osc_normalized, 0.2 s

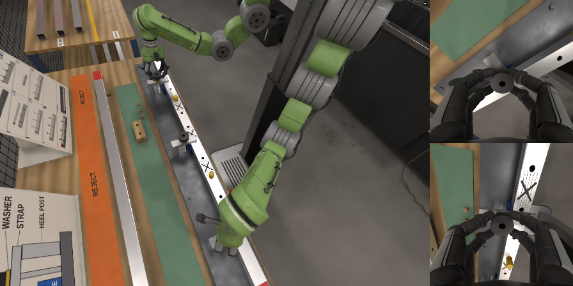R 436 -323 111, 1 -1 -100, -99 -16 0, 24, tips 20 -19 145, 18 21 146, -18 21 146, -18 -20 146. L 437 437 111, 0 1 -100, -59 -81 -1, 21, tips 20 18 145, 18 -19 145, -18 -21 146, -18 23 146. Base. Camera 560 504 752, -29 -48 -83, -91 41 8

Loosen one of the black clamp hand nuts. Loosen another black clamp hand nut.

[-0.001, 0.028, -0.012, 0.006, 0.004, -0.076, 0.20, -0.004, -0.082, 0.006, 0.000, 0.097, 0.003, 0.000, 0.090, 0.004, 0.000, -0.081, 0.002, 0.000, 0.028, -0.010, 0.000, 0.000, -0.446, 0.19, -0.005, 0.106, 0.009, 0.000, -0.087, 0.008, 0.000, -0.073, 0.004, 0.000, 0.090, 0.004, 0.000, 0.000, 0.000]
